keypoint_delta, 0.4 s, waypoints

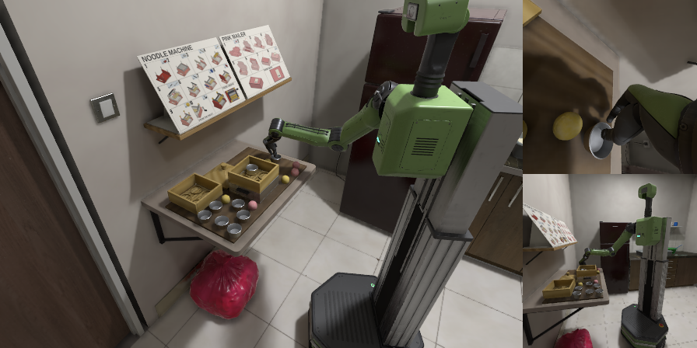R 56 786 1319, 28 96 8, -53 9 85, 6, tips 15 31 124, 15 62 125, 7 44 74, -10 40 66. Base. Camera 828, 0 57 82, 100 1 0

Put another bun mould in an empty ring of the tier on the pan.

R501505500501501496496502504t500500500i500500500r500500500 B500500500
